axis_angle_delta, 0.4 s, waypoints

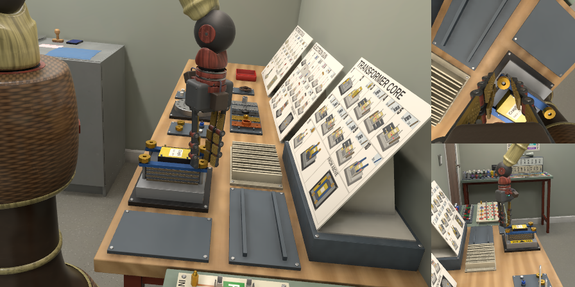R 433 -415 101, -1 0 -100, -97 -23 1, 32. Base. Camera 113 -1156 498, 39 83 -41, 92 -39 9

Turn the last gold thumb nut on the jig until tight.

position: -0.1 0.0 0.1; rotation: -0.32 -0.32 -0.89 0.2; gripper: 1.5
base: 0.0 0.0 0.0
